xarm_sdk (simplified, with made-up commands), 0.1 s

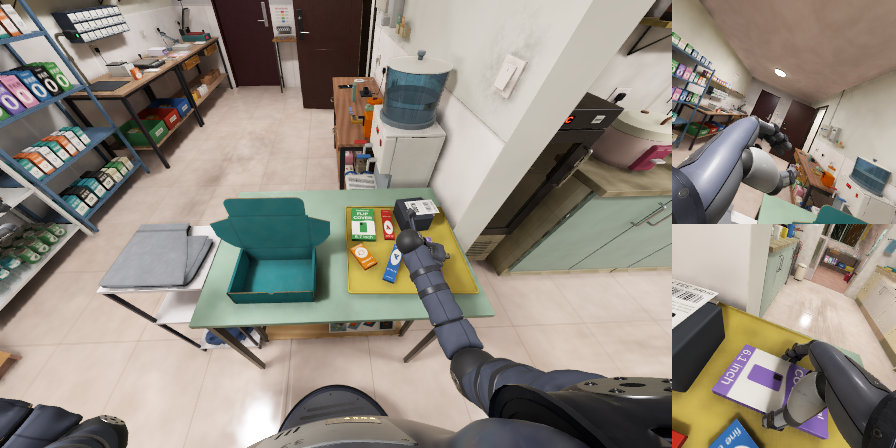R 529 -380 823, 32 -8 -94, -18 -98 2, 85, tips 15 -3 124, 24 97 125, 6 97 125, -10 40 59, -21 40 54. L 424 462 1244, 60 -78 -19, -74 -46 -49, 26, tips 15 -26 124, 24 -67 125, 6 -68 125, -10 -40 66, -21 -39 60. Base. Head -8 48. Camera 128 -10 1488, 66 -9 -74, -13 -99 0
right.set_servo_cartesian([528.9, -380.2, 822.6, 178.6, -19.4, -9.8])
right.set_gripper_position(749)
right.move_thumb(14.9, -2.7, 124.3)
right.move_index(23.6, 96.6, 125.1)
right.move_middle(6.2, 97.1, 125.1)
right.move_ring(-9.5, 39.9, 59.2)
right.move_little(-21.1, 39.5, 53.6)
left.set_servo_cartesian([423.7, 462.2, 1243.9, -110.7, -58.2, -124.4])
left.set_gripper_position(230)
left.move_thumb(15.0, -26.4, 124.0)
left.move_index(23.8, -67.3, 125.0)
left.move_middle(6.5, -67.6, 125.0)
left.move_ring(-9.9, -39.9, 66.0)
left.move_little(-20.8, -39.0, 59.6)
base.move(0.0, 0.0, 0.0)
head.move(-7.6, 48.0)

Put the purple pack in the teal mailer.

right.set_servo_cartesian([529.0, -379.9, 850.4, 178.6, -19.4, -7.7])
right.set_gripper_position(619)
right.move_thumb(15.7, 12.3, 125.3)
right.move_index(23.6, 88.1, 126.1)
right.move_middle(6.1, 89.7, 125.2)
right.move_ring(-9.6, 40.5, 57.4)
right.move_little(-21.1, 40.6, 52.0)
left.set_servo_cartesian([461.6, 436.2, 1251.0, -115.5, -56.0, -125.2])
left.set_gripper_position(233)
left.move_thumb(15.2, -26.3, 124.1)
left.move_index(23.8, -67.4, 125.0)
left.move_middle(6.5, -67.7, 125.0)
left.move_ring(-10.7, -40.1, 66.3)
left.move_little(-20.5, -39.0, 59.7)
head.move(-7.5, 48.0)
